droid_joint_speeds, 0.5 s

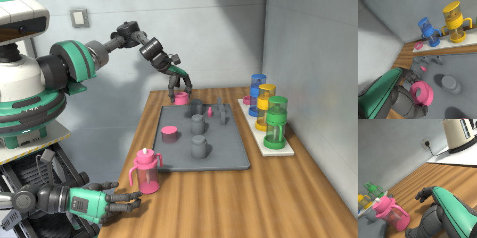R joints 67 48 -77 106 -136 10 -80, 547 27 46, -2 94 -34, 100 2 0, 74, tips 15 2 124, 24 91 125, 6 91 125, -10 40 66, -22 39 60. L joints 49 107 -31 133 73 -104 114, 351 457 132, 0 0 -100, -7 -100 0, 54, tips 15 -12 124, 24 -81 125, 6 -80 125, -10 -42 56, -22 -41 51. Torso joints 199. Base. Camera 1083 -321 516, -63 66 -41, 74 67 -5

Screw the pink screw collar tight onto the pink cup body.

[0.00, 0.00, 0.00, 0.00, 0.00, 0.00, 0.00, 0.23, 0.000, 0.000, 0.000, 0.000, 0.000, 0.000, 0.000, 0.000, 0.000, 0.000, 0.000, 0.000, 0.000, 0.000, 0.000, 0.01, -0.18, 0.12, -0.05, -0.13, 0.50, -1.00, 0.60, 0.000, 0.000, 0.000, 0.000, 0.000, 0.000, 0.000, 0.000, 0.000, 0.000, 0.000, 0.000, 0.000, 0.000, 0.000, 0.000, 0.000, 0.000, 0.000]
